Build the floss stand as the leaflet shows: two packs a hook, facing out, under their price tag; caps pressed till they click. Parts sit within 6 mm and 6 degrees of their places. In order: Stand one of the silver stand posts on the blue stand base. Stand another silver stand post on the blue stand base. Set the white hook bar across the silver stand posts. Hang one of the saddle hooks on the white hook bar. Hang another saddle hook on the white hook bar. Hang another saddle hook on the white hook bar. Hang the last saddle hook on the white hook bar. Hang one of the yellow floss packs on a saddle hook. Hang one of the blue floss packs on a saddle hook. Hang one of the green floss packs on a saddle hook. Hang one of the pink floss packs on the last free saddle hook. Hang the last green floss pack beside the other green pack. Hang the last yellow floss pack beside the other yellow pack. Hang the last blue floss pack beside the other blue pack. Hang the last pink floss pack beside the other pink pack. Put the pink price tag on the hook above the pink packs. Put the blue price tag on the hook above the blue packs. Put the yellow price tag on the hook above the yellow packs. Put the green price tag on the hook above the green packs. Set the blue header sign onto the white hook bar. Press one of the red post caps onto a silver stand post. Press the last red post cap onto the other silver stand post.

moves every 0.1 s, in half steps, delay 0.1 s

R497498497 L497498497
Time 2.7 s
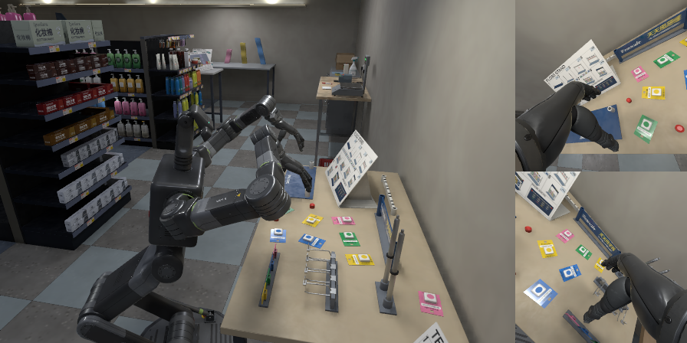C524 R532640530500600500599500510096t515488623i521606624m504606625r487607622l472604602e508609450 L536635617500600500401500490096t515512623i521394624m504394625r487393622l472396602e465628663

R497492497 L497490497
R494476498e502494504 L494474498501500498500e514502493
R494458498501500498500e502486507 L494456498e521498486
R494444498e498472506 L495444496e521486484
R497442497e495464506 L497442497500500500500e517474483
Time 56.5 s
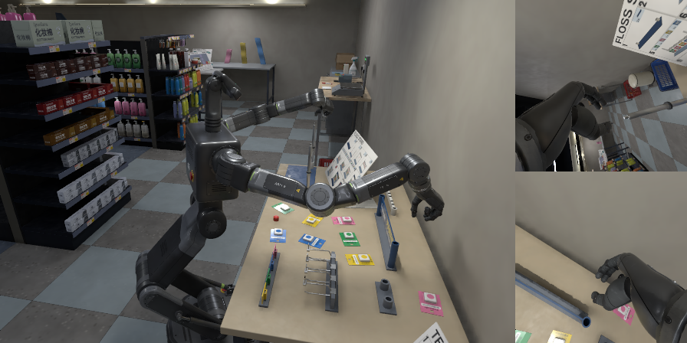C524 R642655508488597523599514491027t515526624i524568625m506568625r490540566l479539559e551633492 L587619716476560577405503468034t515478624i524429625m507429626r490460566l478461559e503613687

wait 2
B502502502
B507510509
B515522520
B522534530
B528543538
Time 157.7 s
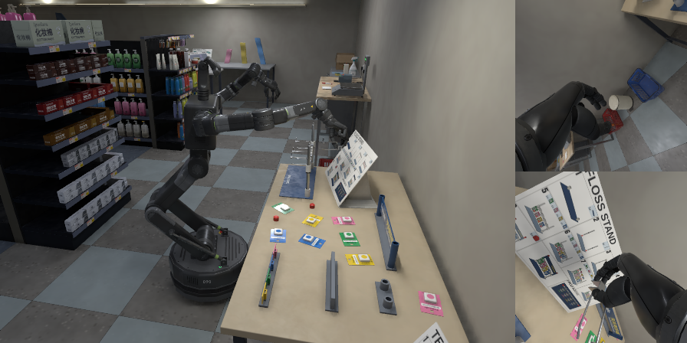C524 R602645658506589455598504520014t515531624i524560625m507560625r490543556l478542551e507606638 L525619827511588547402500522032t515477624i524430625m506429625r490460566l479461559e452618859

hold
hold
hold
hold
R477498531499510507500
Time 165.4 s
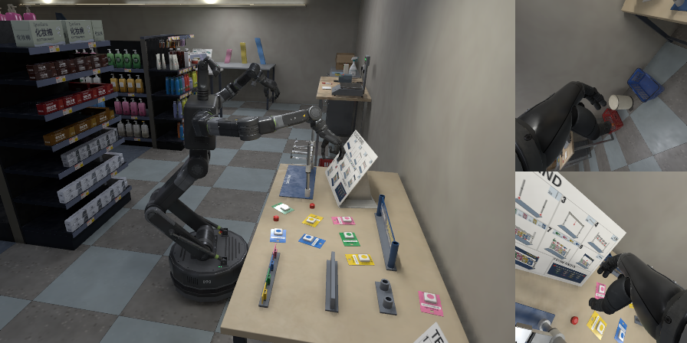C524 R588649629497599490596500472053t515513625i523581626m507580625r490540566l479539559e491610614 L524619827511588547402500522032t515477624i524430625m506429625r490460566l479461559e452618859

hold
hold
hold
B501502494
B503506480
B506512462
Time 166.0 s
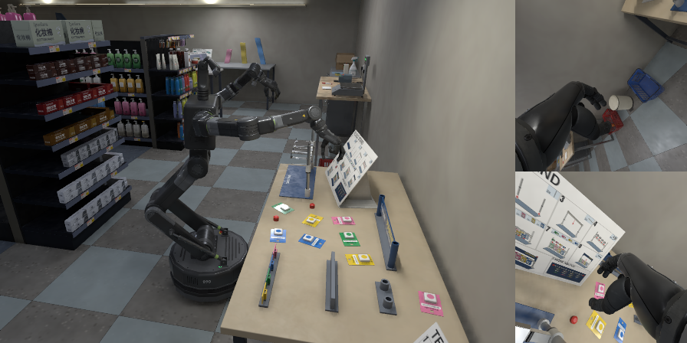C524 R587649627497599490596500471053t515513625i523581626m507580625r490540566l479539559e491610614 L525619826511588547403500523032t515477624i524430625m506429625r490460566l479461559e453618859

B509517447
B511519440
B511519440
B509516448
B506511462
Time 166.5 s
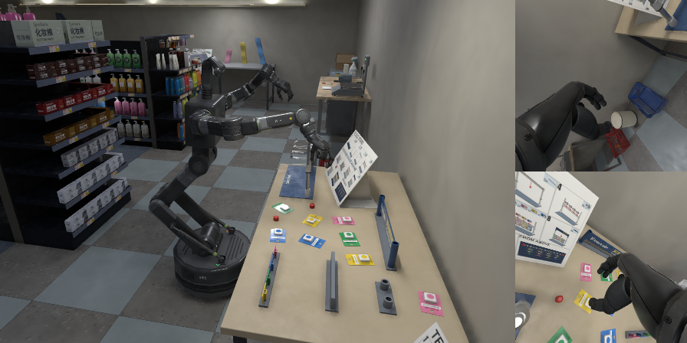C524 R570649607495599491588500453053t515513625i523581626m507580625r490540566l479539559e474610612 L548619814520588544409500542032t515477624i524430625m506429625r490460566l479461559e481618860

B503505481
hold
hold
hold
hold
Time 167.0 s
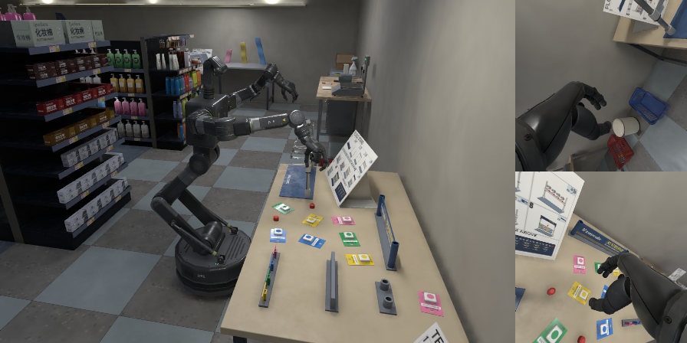C524 R564649601495599491586500448053t515513625i523581626m507580625r490540566l479539559e467610611 L553619809522588543411500546032t515477624i524430625m506429625r490460566l479461559e491618859

hold
hold
hold
hold
R496522486501500498500
R494550472504500498500
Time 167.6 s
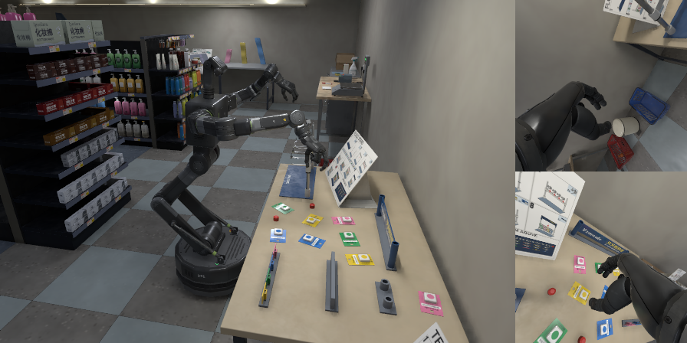C524 R564649601495599491586500449053t515513625i523581626m507580625r490540566l479539559e467610612 L553619809522588543411500546032t515477624i524430625m506429625r490460566l479461559e491618859

R491580457505502497500
R492592450507502495500
R490600446507502495500
R491598448507502495500e492538494
R491596448504502495500
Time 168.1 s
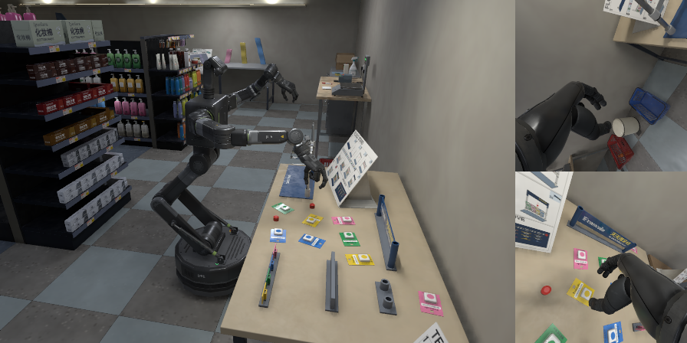C524 R563669591497600496585500448053t515513625i523581626m507580625r490540566l479539559e465619609 L553619809522588543411500546032t515477624i524430625m506429625r490460566l479461559e491618859

R492590452504502495500
R492572462504502495500
R493548474
R496522486501500498500
R498506496
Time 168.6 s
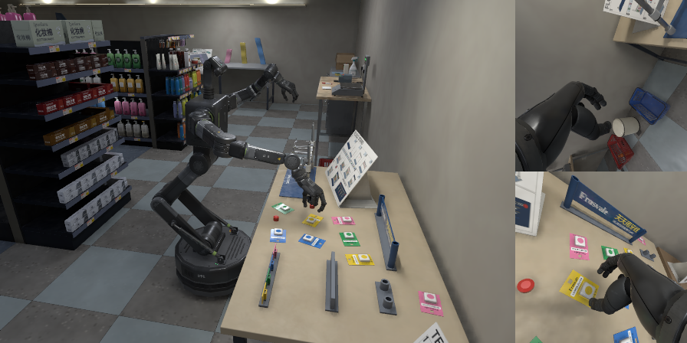C524 R562689580500600500584500446053t515513625i523581626m507580625r490540566l479539559e465628609 L553619809522588543411500546032t515477624i524430625m506429625r490460566l479461559e491618859

hold
hold
hold
R499518502
R499536502500502500500
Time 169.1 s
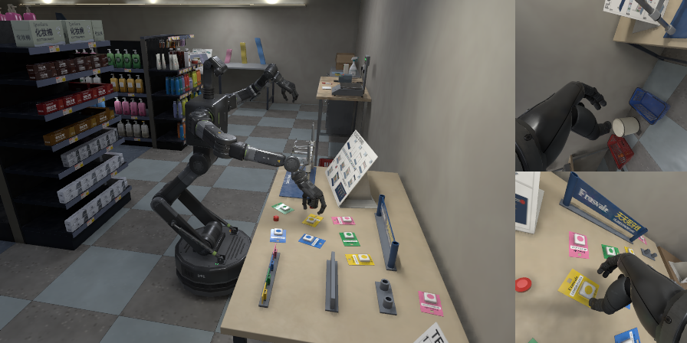C524 R562691580500600500585500447053t515513625i523581626m507580625r490540566l479539559e465629609 L553619809522588543411500546032t515477624i524430625m506429625r490460566l479461559e491618859

R499542502
R499534502
R497532500
R497530500
R499518502
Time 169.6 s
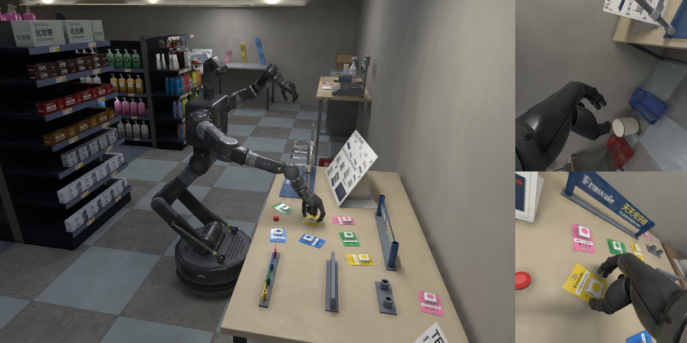C524 R562701580500600500584500446053t515513625i523581626m507580625r490540566l479539559e467633611 L553619809522588543411500546032t515477624i524430625m506429625r490460566l479461559e491618859

hold
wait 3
Rt500505500i500497500m500497500
Rt500507500i500495500m500495500
hold
Rt500505500i500494500m500495500
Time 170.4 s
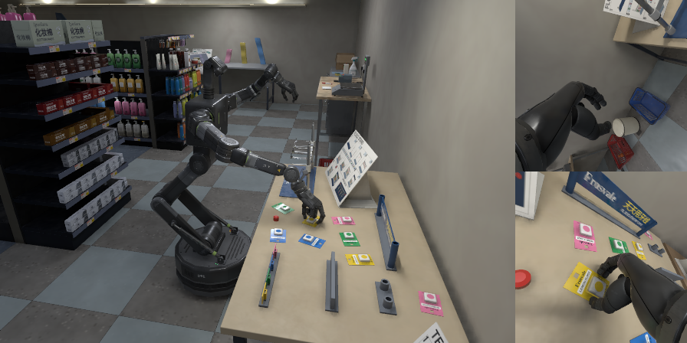C524 R562703580500600500584500446047t515517625i523579626m507578625r490540566l479539559e467635611 L553619809522588543411500546032t515477624i524430625m506429625r490460566l479461559e491618859

Rt500504500i500494500m500495500
Rt500504500i500494500m500495500
Rt500499500i500497500m499500500
Rt500505499i500498499m500499499
Rt501510498i500496499m500497499r500501498l500500498
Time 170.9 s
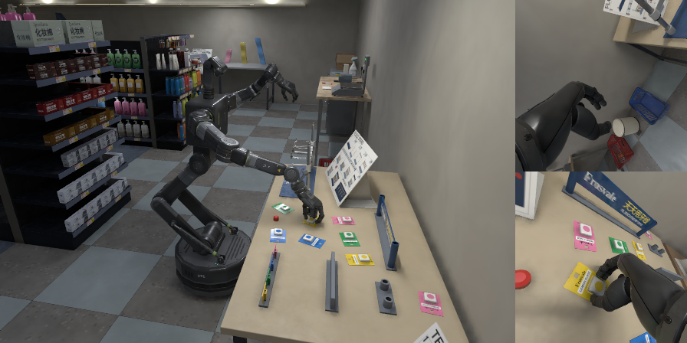C524 R562703580500600500584500446037t515520625i523572626m507573625r490540566l479539559e467635611 L553619809522588543411500546032t515477624i524430625m506429625r490460566l479461559e491618859

Rt501514497i500495498m500495498r500500497
Rt501512498l501500497
Rt501512498i499494499m499494499r500500497
Rr500500497l501501498
Rl500500498
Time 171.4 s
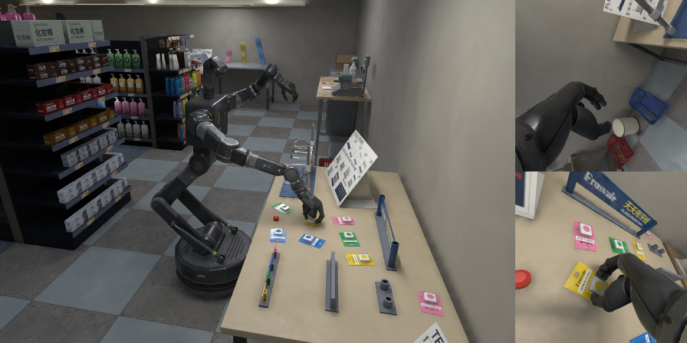C524 R562703580500600500584500446035t515522624i524572625m506572625r490540563l479539556e467635611 L553619809522588543411500546032t515477624i524430625m506429625r490460566l479461559e491618859

Rr500500497l500500498
hold
Ri500493499r500501497l500501498
Re497510500
Re494520501
Ri499494499r499501498l500501498e493528502
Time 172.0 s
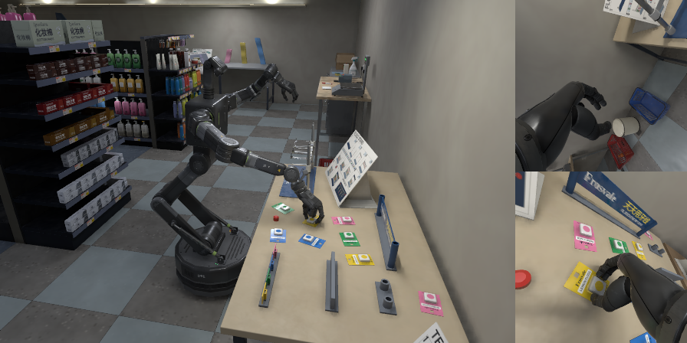C524 R562703580500600500584500446035t515522624i524572625m506572625r490541558l479541553e467635611 L553619809522588543411500546032t515477624i524430625m506429625r490460566l479461559e491618859

Re495528503
Re493526505
Rr500502499e495528506
Re496530507
Re498530509
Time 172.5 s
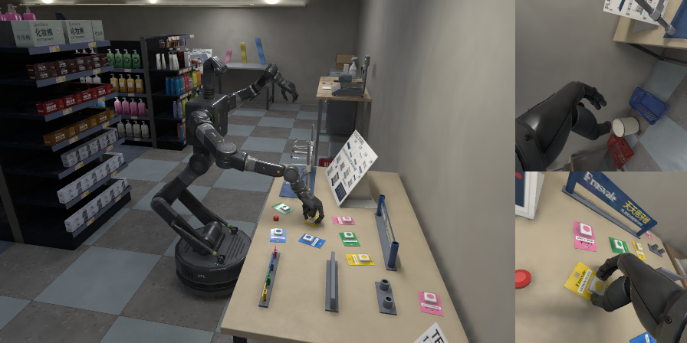C524 R562703580500600500584500446035t515522624i523572626m506572625r490542556l478542551e466642612 L553619809522588543411500546032t515477624i524430625m506429625r490460566l479461559e491618859

Re500530510
Re500528510
hold
hold
hold
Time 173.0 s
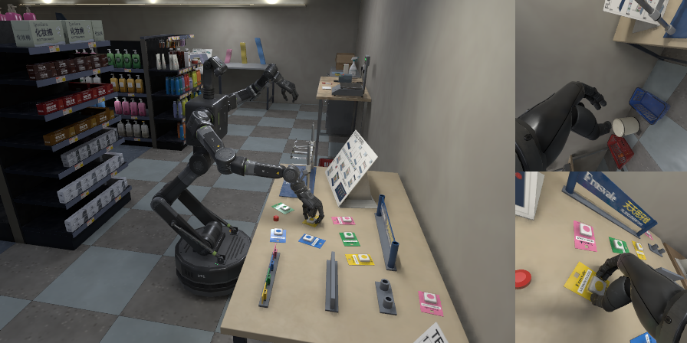C524 R562703580500600500584500446035t515522624i523572626m506572625r490543556l478542551e466649614 L553619809522588543411500546032t515477624i524430625m506429625r490460566l479461559e492618859

R497494500
R497470500
R496442505501500498500
R486418520510498490500
R470416543524494483500
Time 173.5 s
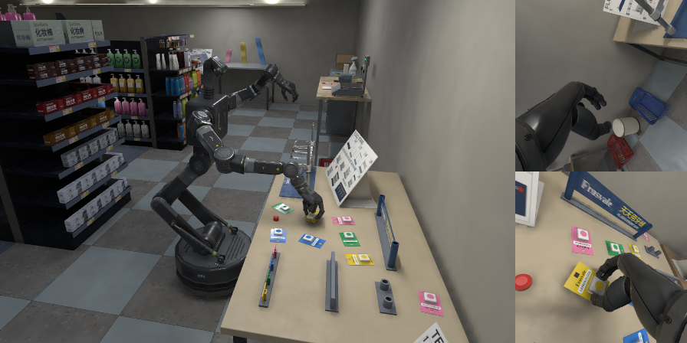C524 R562695581501600501584500446035t515522624i523572626m506572625r490543556l478542551e465647613 L553619809522588543411500546032t515477624i524430625m506429625r490460566l479461559e492618859

R450434565540492473500
R440458583552488465500
R434474591557488462500
R436476595557488462500
R436478597560490461500
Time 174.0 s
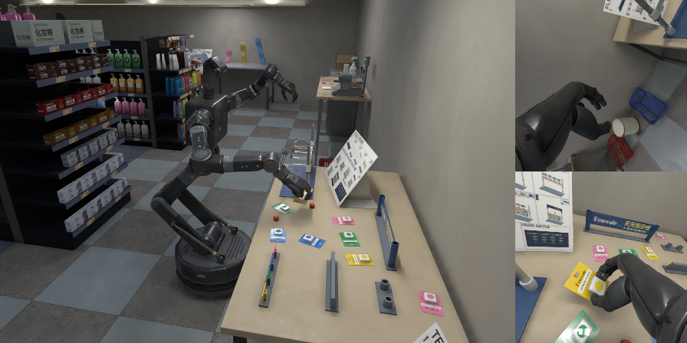C524 R549682600525589538588496452035t515522624i523572626m506572625r490543556l478542551e441646604 L553619809522588543411500546032t515477624i524430625m506429625r490460566l479461559e491618859

R440480596559492463500
R449484585554500469500
R459490575549506475500
R465496572546510478500
R468502574548516480500
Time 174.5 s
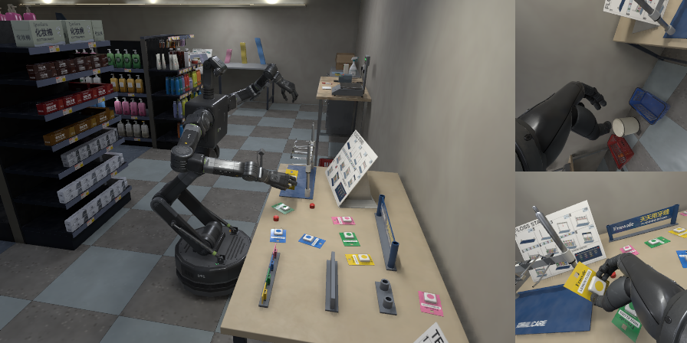C524 R537677624545554571587493451035t515522624i523572626m506572625r490543556l478542551e419641601 L553619809522588543411500546032t515477624i524430625m506429625r490460566l479461559e492618859

R467504579551522482500
R466506586552530483500
R462506593554536485500
R466504589543536489500e465572543
R471502580528534494500e482554532
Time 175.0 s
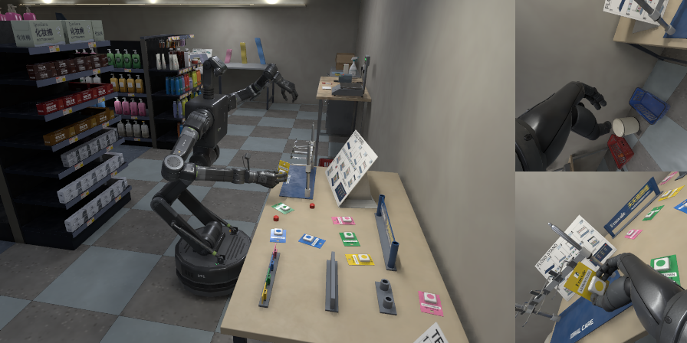C524 R529677645568513572572507431035t515522624i523572626m506572625r490543556l478542551e406655608 L553619809522588543411500546032t515477624i524430625m506429625r490460566l479461559e492618859

R476500571515530497500
R476502568513530500500
R481502564508532499500
R485504563504532501500
R489506561502532501500
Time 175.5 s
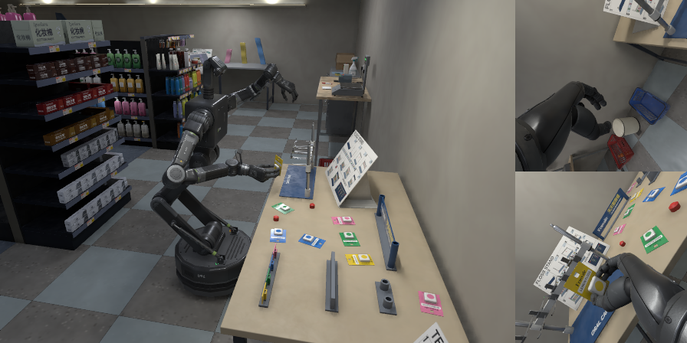C524 R523677661586503550549516414035t515522624i523572626m506572625r490543556l478542551e404671617 L553619809522588543411500546032t515477624i524430625m506429625r490460566l479461559e492618859

R491506562502534501500t500511498m501494498
R506516559496544499500e538606634
R526526560491554495500e559606665
R548536555484560492500e579586675
R560542547480560489500e596558654
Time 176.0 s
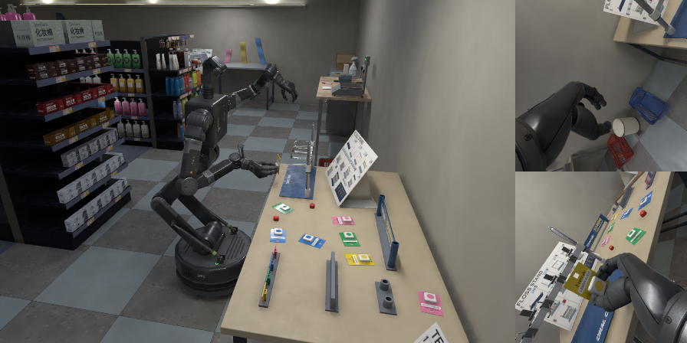C524 R525681675599503514514512402035t515522624i523572626m507572625r490543556l478542551e412696647 L553619809523588543411500546032t515477624i524430625m506429625r490460566l479461559e491618859

R556534533482548490500e598526598
R543526520488536493500e581510559
R525514507493520496500
hold
hold
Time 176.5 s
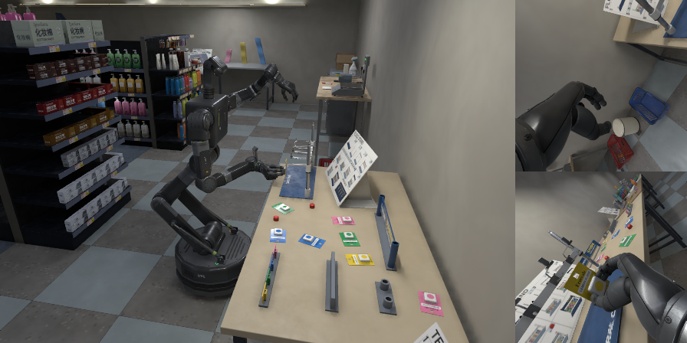C524 R536688681598496481481499402035t515522624i523572626m507572625r490543556l478542551e432704672 L553619810522588543411500546032t515477624i524430625m506429625r490460566l479461559e492618859

hold
hold
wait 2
R500500497
R501500496
hold
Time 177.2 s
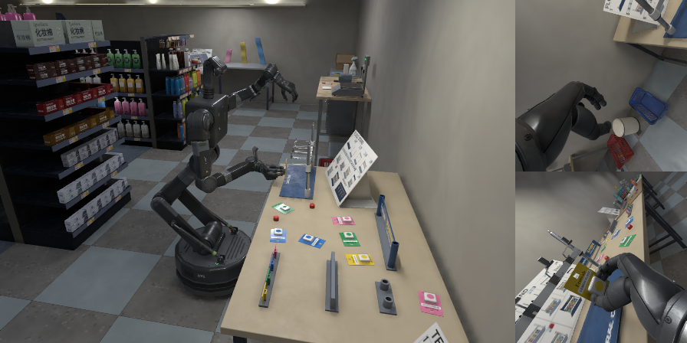C524 R536688681598496481481500402035t515522624i523572626m507572625r490543556l478542551e432704672 L553619810522588543411500546032t515477624i524430625m506429625r490460566l479461559e492618859

hold
R501500498500502500500
Rt502512498
R501496498
R508484496501500498500
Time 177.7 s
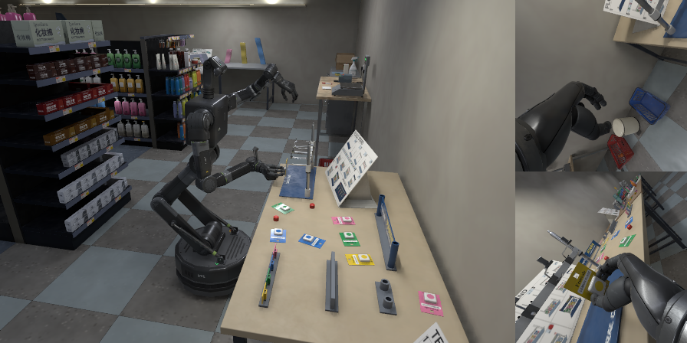C524 R536688681598496480480499402035t515522624i523572626m507572625r490543556l478542551e432704672 L553619810522588543411500546032t515477624i524430625m506429625r490460566l479461559e492618859

R518472494504502498500
R522466492
R522470492503502500500
R522480492
R521490494
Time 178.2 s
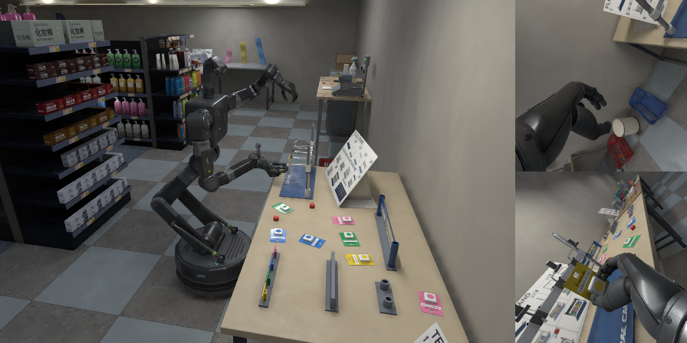C524 R540682679598496479479502402035t516522625i523572626m507572625r490543556l478542551e437704674 L553619810522588543411500546032t515477624i524430625m506429625r490460566l479461559e492618859

R521498494
R521502494
R521506494
R521504494
R523502493
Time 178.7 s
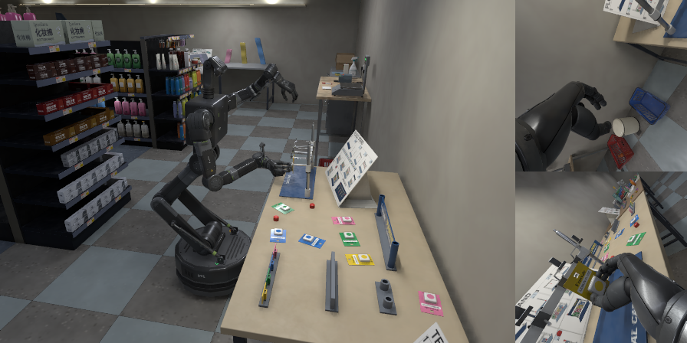C524 R546682678598496479479502402035t516522625i523572626m507572625r490543556l478542551e441703675 L553619810522588543411500546032t515477624i524430625m506429625r490460566l479461559e492618859

R526500493e525494497
R530498491
R533496491
R533496491
R530496491
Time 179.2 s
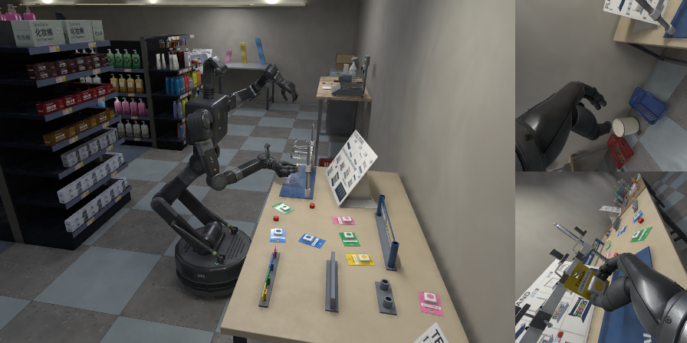C524 R553682677598496479479502402035t516522625i523572626m507572625r490543556l478542551e447702675 L553619810522588543411500546032t515477624i524430625m506429625r490460566l479461559e492618859

R526498493
R521502494
R511500496
hold
R498498499
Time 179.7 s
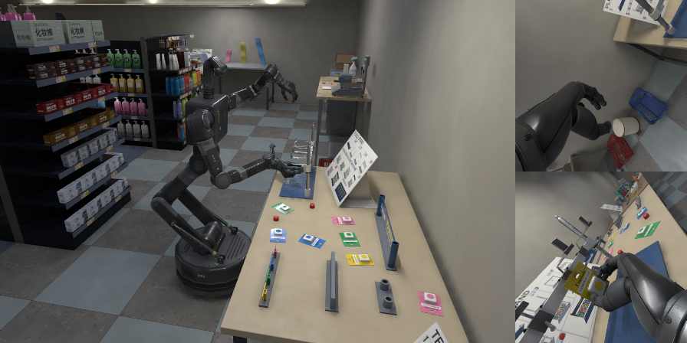C524 R560682675598496479479502402035t516522625i523572626m507572625r490543556l478542551e452700675 L553619810522588543411500546032t515477624i524430625m506429625r490460566l479461559e492618859

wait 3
Rt500508498i500496499m499497499
Rt500502500i500499500m500499500
Rt500499500i500501500m500501500
Rt500499500i500502500m500501500
Rt500498500i500502500m500502500
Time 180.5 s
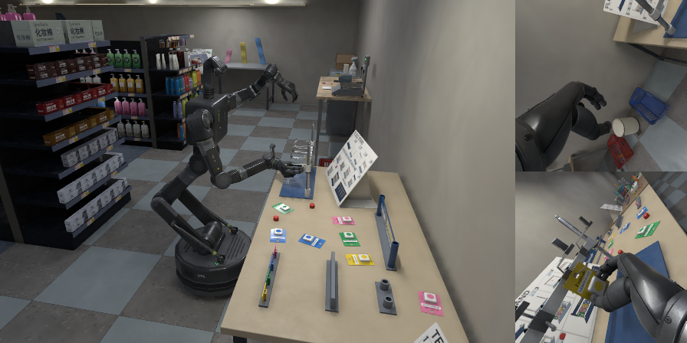C524 R560682676598496479479502402037t515520625i524572626m507572625r490543556l478542551e452700675 L553619810522588543411500546032t515477624i524430625m506429625r490460566l479461559e492618859

Rt500498500i500503500m500503500
Rt500494500i500506500m500507500r500499502l500499501
Rt500494500i500507500r500496503l501497503
Ri500505500r500499505l500498505
Rr500499504
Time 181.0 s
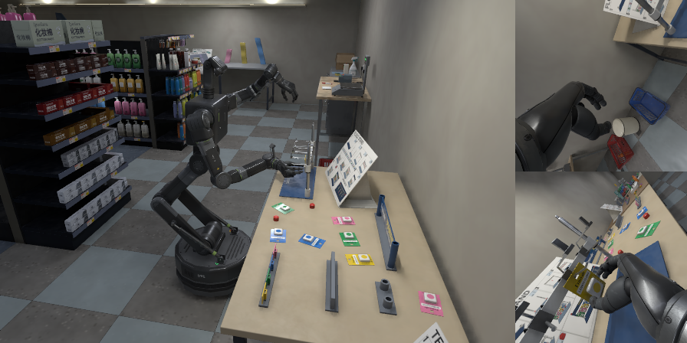C524 R560682676598496479479502402049t515515625i524579626m507579625r490542557l478540552e452700675 L553619810522588543411500546032t515477624i524430625m506429625r490460566l479461559e492618859

Rr500502505l500500502
Rr500499505l501500502
R490500500 L496502489t500504500i500495500m500496500
R465500505r500499503 L488516464496500502500t500510500i500490500m500490500
R439502512l500500502e455512495 L481534435493502505500i500490500
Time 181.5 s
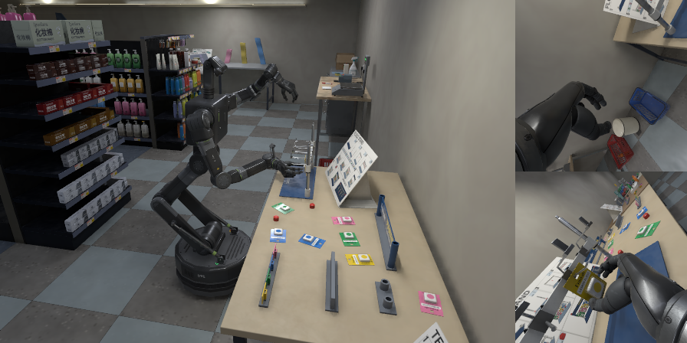C524 R559682676598496479479502402053t515513625i524581626m507581625r490540565l479539557e451700675 L553620809522588543411500546033t515477624i524429625m506429625r490460566l479461559e492618858

R423502515e444514493 L473546410492504506500
R419502517l500500502e440514495 L470554398491504505500
R416504517e436512497 L468558394491502505500
R419490514498498496500e439508489 L468558394489502507500
R433452502492492491500e450502469 L468558394489504507500
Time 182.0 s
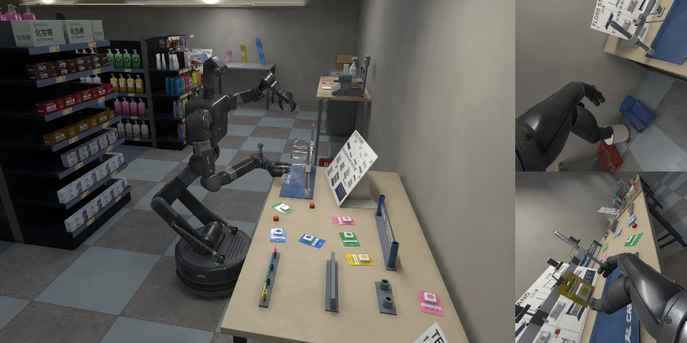C524 R541683680598496479479502402053t515513625i524581626m507581625r490540566l479539559e437704674 L547632787519591536412500548052t515487624i524419625m506420626r490460566l479461559e501620851

R452414489486486486500e468496448 L468558391489504507500
R474386478483480483500e489488434 L469558392489504507500
R487374474481476482500e507482425 L469558392489504507500e549508431
R494366469478476479500e518478421 L468558394489504507500e544504427
R496368471478476479500e523472418 L468556394489502507500e543514419
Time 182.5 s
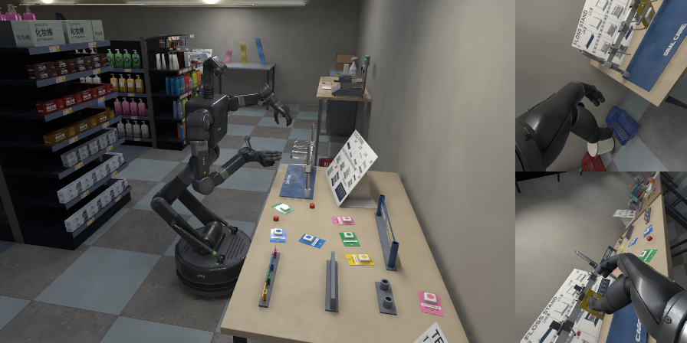C524 R530661678599484493492492401053t515513625i524581626m507581625r490540566l479539559e430702661 L539647760515595527414499551052t515487624i524419625m506419626r490460566l479461559e515624835

R494368469478476479500e528464415 L468558394489502507500e541530412
R494368469478474479500e528454406 L470558395489504507500e534536411
R492368462474472481500e518434386 L468558397488504505500
R491374457467468483500 L467558395488504505500
R488394451459464487500 L469556399489502507500
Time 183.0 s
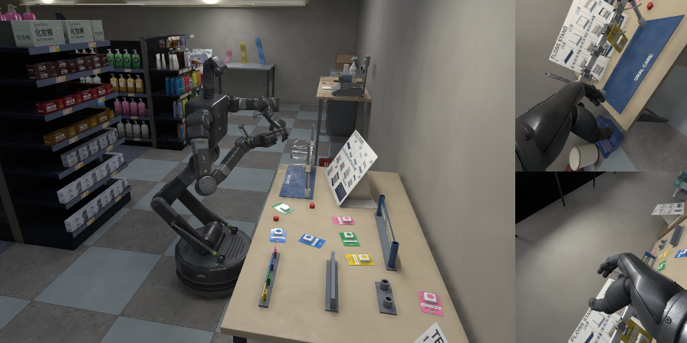C524 R528627671593469520511472405053t515513625i524581626m507581625r490540566l479539559e437692637 L531662733510598517415499553052t515487624i524419625m506419626r490460566l479461559e525630812

R486418447451462491500 L471550409491502505500
R486444445446464497500 L476538429492502504500
R488470449446466503500 L484526453493502502500
R491486464454474506500 L491514480
R495492475464482506500e451458491
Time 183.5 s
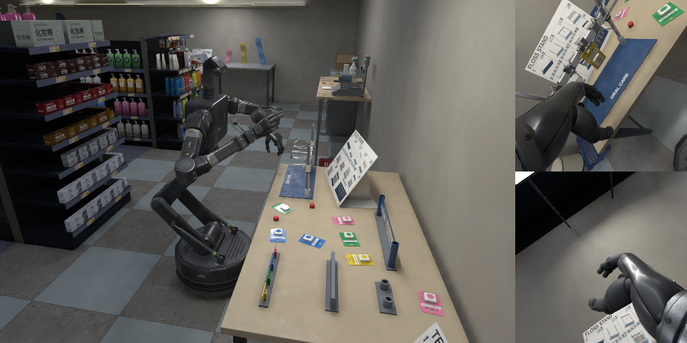C524 R525609658578481559535436432053t515513625i524581626m507581625r490540566l479539559e418654605 L524674711506599511416499555052t515487624i524419625m506419626r490460566l479461559e527640794

R497492482472488506500e472512508 L500498503
R495492481476490504500e495584535
R496496479477492507500e525634561
R497498472474496513500e540616559
R495496475472496516500
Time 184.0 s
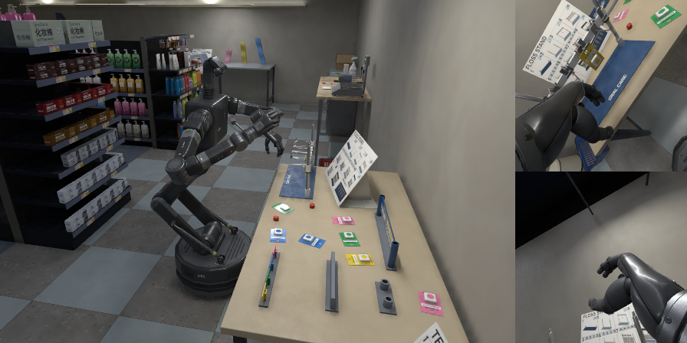C524 R524609653571502571546423456053t515513625i524581626m507581625r490540566l479539559e413662610 L524675710506599510416499555052t515487624i524419625m506419626r490460566l479461559e527640794

R493494477470496514500
R492492475465498518500
R488490467454504527500
R488490461448510535500
R488492461448516538500
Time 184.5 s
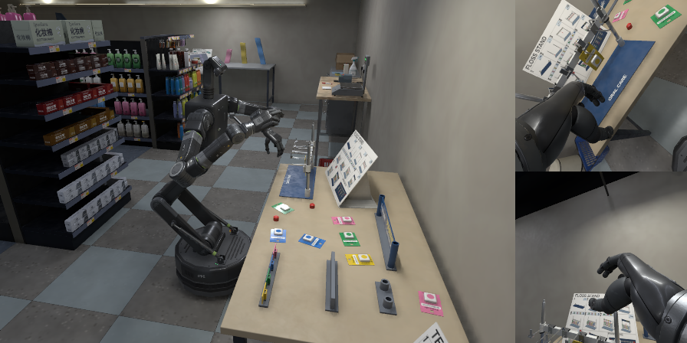C524 R522609645567534566559422480053t515513625i524581626m507581625r490540566l479539559e416661609 L524675710506599510416499555052t515487624i524419625m506419626r490460566l479461559e527640794

R488498461450524539500
R489504463453532539500
R491512464460540537500
R492522465465546533500
R491526467469550532500
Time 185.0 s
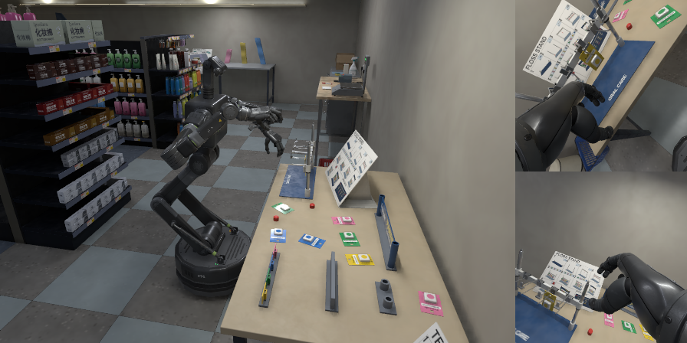C524 R519611632558576528581441493053t515513625i524581626m507581625r490540566l479539559e412636601 L524675710506599510416499555052t515487624i524419625m506419626r490460566l479461559e527640794

R493528468473552527500
R494524472477546522500
R497520482483534517500
R498512490490522512500
R500506497495512506500
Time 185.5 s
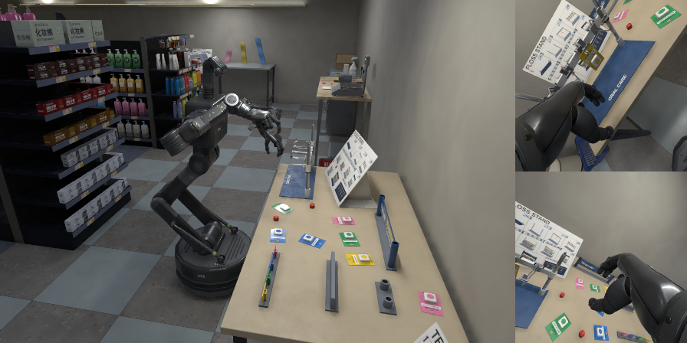C524 R516619623543590489585456470053t515513625i524581626m507581625r490540566l479539559e413620600 L524675710506599510416499555052t515487624i524419625m506419626r490460566l479461559e527640794

hold
hold
hold
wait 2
R498496506 L501500506
R499496507
